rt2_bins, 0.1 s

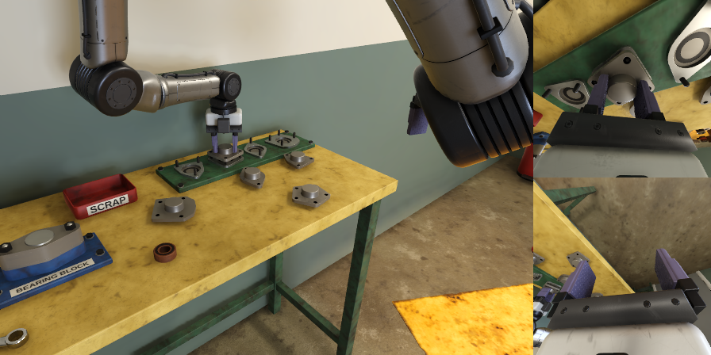R 517 21 1081, 0 0 -100, 0 -100 0, 94. L 245 488 907, 0 0 -100, 96 -28 0, 42. Base. Camera 21 -449 1323, 31 83 -47, 94 -34 2

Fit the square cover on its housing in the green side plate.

0 128 128 128 128 128 128 0 128 128 126 128 128 128 174 128 128 128
